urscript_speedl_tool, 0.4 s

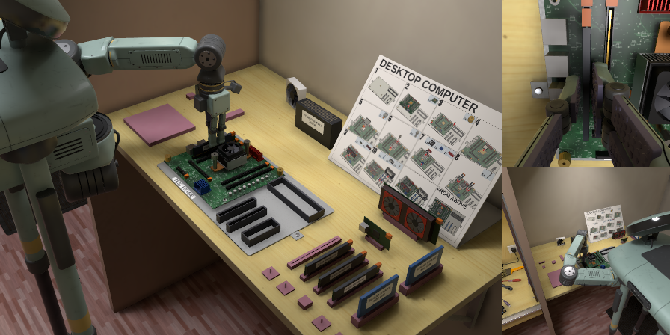R -96 855 1286, 0 100 1, 59 1 -81, 11. Base. Camera 1761, 0 60 80, 100 0 0

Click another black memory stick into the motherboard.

speedl(in_tool([-0.009, 0.139, -0.127, 0.00, 0.00, 0.00]), a=5)
rq_move(213)
set_base([0.000, 0.000, 0.000])
